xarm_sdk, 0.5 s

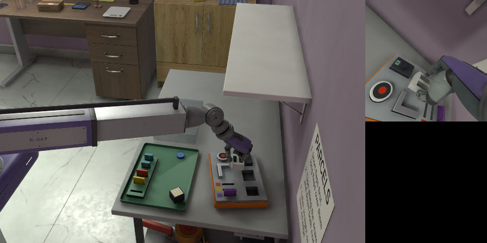R 813 347 98, -1 0 -100, 100 6 -1, 18, tips 15 18 122, 16 70 123, 7 33 70, -8 29 64, -17 31 56. Base. Camera 752 -658 997, -12 80 -59, 99 15 0
arm.set_servo_cartesian([812.8, 347.5, 98.0, -179.5, 0.2, 93.4])
arm.set_gripper_position(168)
arm.move_thumb(15.0, 17.9, 121.8)
arm.move_index(15.8, 70.1, 123.1)
arm.move_middle(6.7, 32.7, 69.9)
arm.move_ring(-7.6, 29.0, 64.1)
arm.move_little(-16.7, 31.3, 56.1)
base.move(0.0, 0.0, 0.0)

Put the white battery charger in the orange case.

arm.set_servo_cartesian([859.1, 334.5, 71.3, -180.1, -0.1, 99.2])
arm.set_gripper_position(31)
arm.move_thumb(16.9, 37.9, 117.0)
arm.move_index(18.0, 50.2, 119.0)
arm.move_middle(6.7, 32.9, 69.5)
arm.move_ring(-7.9, 29.3, 63.1)
arm.move_little(-16.8, 31.5, 57.0)
base.move(0.0, -0.1, 0.0)
